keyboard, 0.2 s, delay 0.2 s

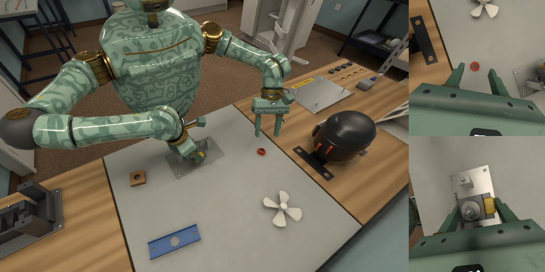R -34 533 384, 37 90 22, 50 0 -86, 76. L 216 481 421, 1 88 -47, -100 1 -1, 55. Base. Camera 577, 0 76 65, 100 0 0

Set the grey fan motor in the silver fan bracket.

R> d1 f1 x10
